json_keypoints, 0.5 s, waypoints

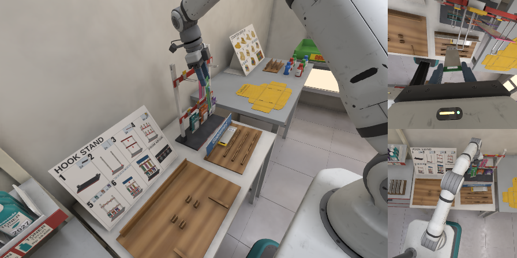R 633 -196 1094, -22 -14 -96, 41 -91 4, 45. Base. Camera 185 319 1415, 56 -53 -64, -73 -68 -8
{"arm": {"points": [659.8, -178.9, 1209.4, 619.8, -166.8, 1092.3, 646.2, -225.7, 1095.0]}, "base": [0.0, 0.0, 0.000]}

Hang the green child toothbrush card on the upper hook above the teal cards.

{"arm": {"points": [683.2, -196.8, 1205.7, 661.4, -169.2, 1086.8, 671.5, -231.1, 1087.1]}, "base": [0.1, 0.0, 0.000]}
